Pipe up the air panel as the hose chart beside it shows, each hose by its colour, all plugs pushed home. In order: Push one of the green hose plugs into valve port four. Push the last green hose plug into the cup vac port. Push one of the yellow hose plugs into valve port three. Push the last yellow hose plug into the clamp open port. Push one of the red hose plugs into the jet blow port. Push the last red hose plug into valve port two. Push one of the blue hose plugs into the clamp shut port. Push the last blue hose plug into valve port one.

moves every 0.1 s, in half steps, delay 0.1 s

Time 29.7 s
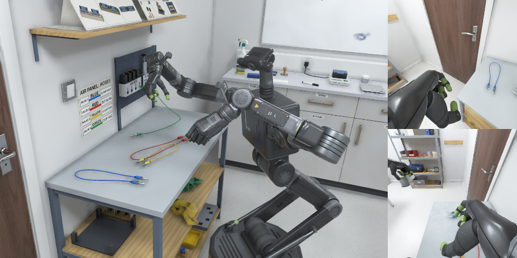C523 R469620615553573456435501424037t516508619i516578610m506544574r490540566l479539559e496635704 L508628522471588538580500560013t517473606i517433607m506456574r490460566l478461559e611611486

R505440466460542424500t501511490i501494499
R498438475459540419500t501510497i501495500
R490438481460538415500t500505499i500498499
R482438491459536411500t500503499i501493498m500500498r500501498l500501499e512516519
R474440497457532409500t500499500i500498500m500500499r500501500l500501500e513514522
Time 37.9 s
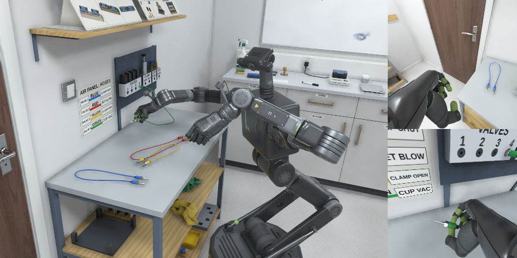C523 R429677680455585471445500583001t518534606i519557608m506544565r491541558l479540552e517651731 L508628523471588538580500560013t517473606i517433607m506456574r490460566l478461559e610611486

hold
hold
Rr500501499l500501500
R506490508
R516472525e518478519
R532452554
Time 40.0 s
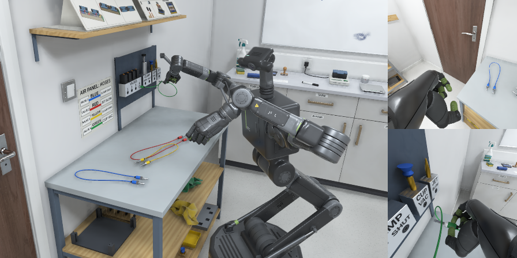C523 R461643764451585518537501593002t518534606i519557608m506545563r490543556l478542551e544634748 L509628523471588538580500560013t517473606i517433607m506456574r490460566l478461559e610611486

R477496527
R485498509
hold
hold
hold
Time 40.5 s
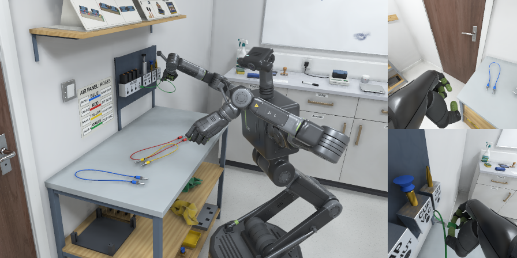C523 R457643770452585520539500592002t518534606i519557608m506545563r490543556l478542551e541635747 L508628523471588538580500561013t517473606i517433607m506456574r490460566l478461559e610611486

hold
hold
R499498498
hold
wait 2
R532496488499500498500
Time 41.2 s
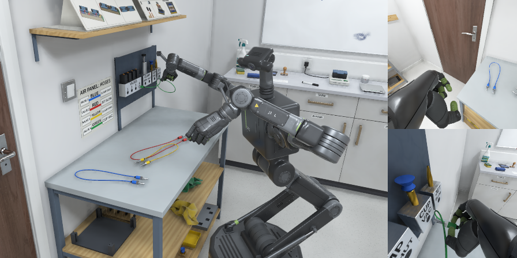C523 R457643770451585520539500592002t518534606i519557608m506545563r490543556l478542551e541635747 L508628523471588538580500560013t517473606i517433607m506456574r490460566l478461559e610611486

R557494478498500493500
R564492477498500491500
R546494481496500491500
R533496486496500491500
R528498489494500490500
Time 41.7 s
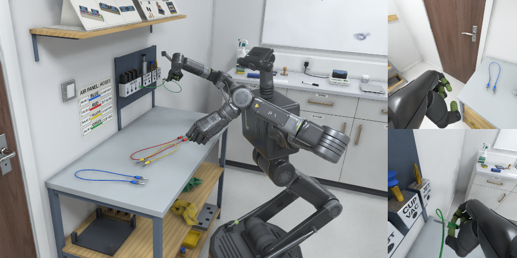C523 R467642766456588519539500592002t518534606i519557608m506545563r490543556l478542551e549632750 L509627523471588538580500560013t517473606i517433607m506456574r490460566l478461559e610611486

R529498491494500490500e522480504
R529496491496500491500e526464503
R528492489496500491500e522464502
R536494482495500488500e527458499
R563488473490500481500e546438497
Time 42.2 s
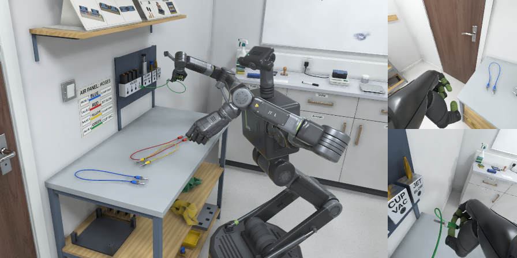C523 R474642764463591516539500592002t518534606i519557608m506545563r490543556l478542551e554625750 L509628523471588538580500560013t517473606i517433607m506456574r490460566l478461559e611611486

R589488465489500472500e568410491
R598490463485500469500e572408485
R573500473489500477500e557418479
R505512497498500500500e524436479
R436518523509500521500e489446479
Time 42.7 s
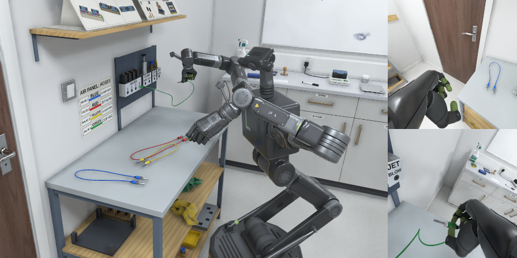C523 R493641757480598509539499592002t518534606i519557608m506545563r490543556l478542551e567606747 L509627523471588538580500560013t517473606i517433607m506456574r490460566l478461559e611610486

R389514540515500537500e459464481
R377504545517500539500e444494492
R384496542516498535500e440520501
R402494537511498528500e441530504
R427496529508500518500
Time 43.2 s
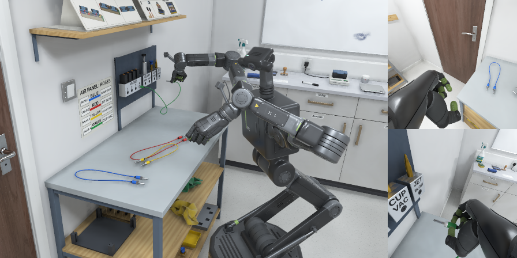C523 R467643766457588518539500592002t518534606i519557608m506545563r490543556l478542551e555604745 L508628523471588538580500561013t517473606i517433607m506456574r490460566l478461559e611610486

R452496519
R475496510
hold
hold
hold
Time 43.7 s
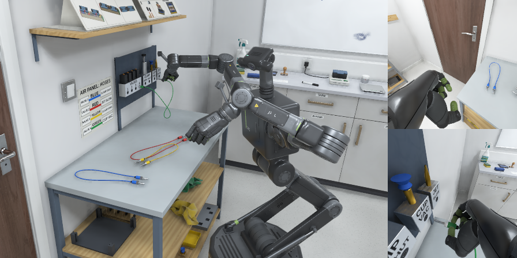C523 R458643769452585520539500592002t518534606i519557608m506545563r490543556l478542551e550606745 L508628523471588538580500561013t517473606i517433607m506456574r490460566l478461559e611610486

hold
hold
hold
hold
hold
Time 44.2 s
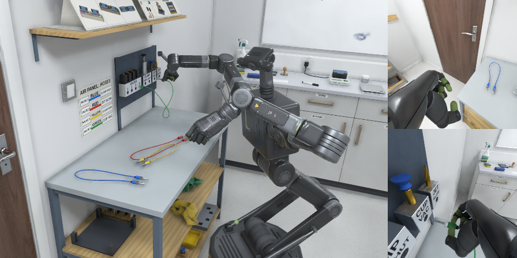C523 R458643769451585520539500592002t518534606i519557608m506545563r490543556l478542551e550606745 L509628523471588538580500560013t517473606i517433607m506456574r490460566l478461559e611610486

hold
hold
hold
hold
R495496505499496498500
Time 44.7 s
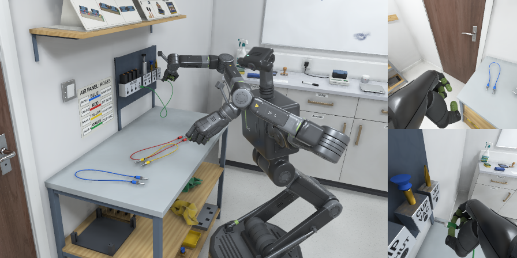C523 R458643769451585520539500592002t518534606i519557608m506545563r490543556l478542551e550606745 L509628523471588538580500560013t517473606i517433607m506456574r490460566l478461559e611610486

R487496509499494496500
R479498511499494496500
R473498510
R471498509
R475496508
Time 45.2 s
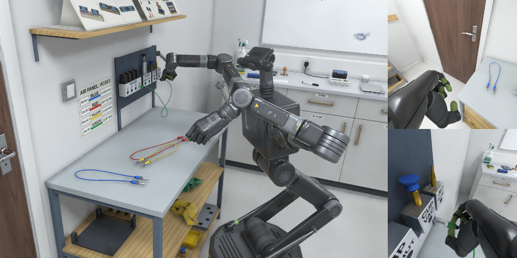C523 R454643771453586518536500593002t518534606i519557608m506545563r490543556l478542551e545606743 L509628523471588538580500561013t517473606i517433607m506456574r490460566l478461559e611610486

R484498504
R494496500
hold
hold
hold
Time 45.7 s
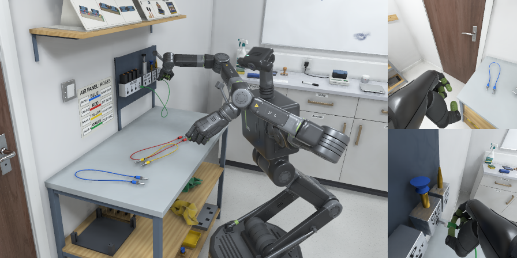C523 R451643772453586518536500593002t518534606i519557608m506545563r490543556l478542551e544605742 L509628523471588538580500560013t517473606i517433607m506456574r490460566l478461559e610610486

hold
hold
R493498502t501512494i502488493
R482498506t502517491i503484490
R473498508t502517490i503483489
R469498509
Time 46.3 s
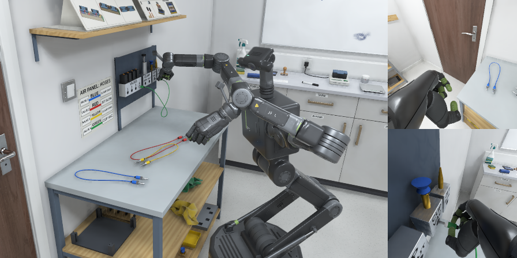C523 R450643773453586518536500593002t517534606i519557608m506545563r490543556l478542551e541604741 L509627523471588538580500560013t517473606i517433607m506456574r490460566l478461559e610610486

R468498510500500500500
R468498510
R475500508
R484500506
hold
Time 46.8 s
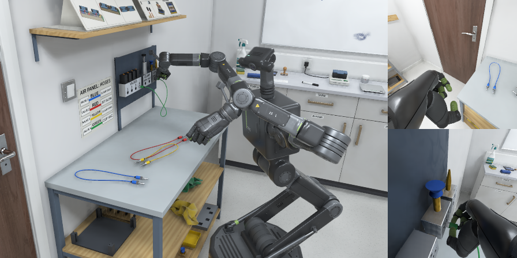C523 R446643774454587518536500593001t515535606i519557609m506545563r490543556l478542551e537603738 L509628523471588538580500560013t517473606i517433607m506456574r490460566l478461559e610610486

hold
hold
R493500502
R496500501t504513494i503486492
R500500500t501504498i501495498
R502500499t500499500i501500500
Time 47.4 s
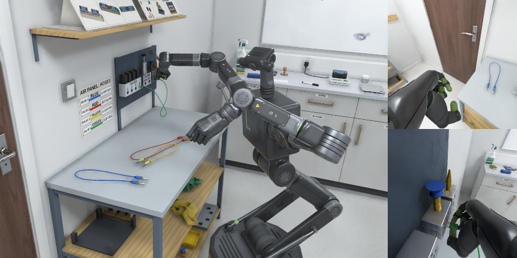C523 R445643774453586518536500593001t514535606i518557609m506545563r490543556l478542551e538603739 L509627523471588538580500561013t517473606i517433607m506456574r490460566l478461559e611610486

Rt500498500i500501500
R502500499t500497501i500502500
Rt500497501i500502500
R505498497t500494500i499507499m500500502r500499501l500499501
R512490495t502493500i499509499m500499506r500499502l500500503
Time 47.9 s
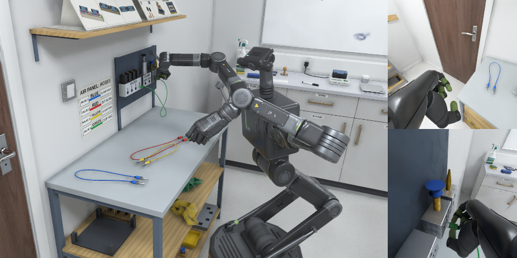C523 R446643774453586518536500593006t514531607i519560609m506545563r490543556l478542551e538604739 L508628523471588538580500561013t517473606i517433607m506456574r490460566l478461559e610610486

R523478489t502496500i499506499m500498507r500498506l500499504
R542464482t502499500m500499507r500499504l501498506
R558454476m500500505
R578450470t501501500r500498503l500499502e567500521
R591452466m500501502r500498503l500500502e577498520
